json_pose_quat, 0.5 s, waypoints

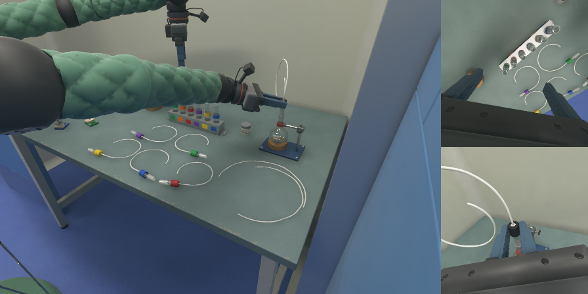R 1088 264 167, 97 -5 -25, -5 -100 0, 19. L 788 479 245, 0 0 -100, 0 -100 0, 110. Camera 840 -435 495, 7 82 -56, 100 -9 -1
{"right": {"position": [1.088, 0.264, 0.167], "rotation": [0.017, 0.790, -0.020, 0.612], "gripper": 0.019}, "left": {"position": [0.788, 0.479, 0.245], "rotation": [0.001, 1.000, 0.000, -0.001], "gripper": 0.110}}

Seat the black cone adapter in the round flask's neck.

{"right": {"position": [1.088, 0.264, 0.153], "gripper": 0.000}, "left": {"rotation": [0.000, 1.000, 0.000, -0.001]}}
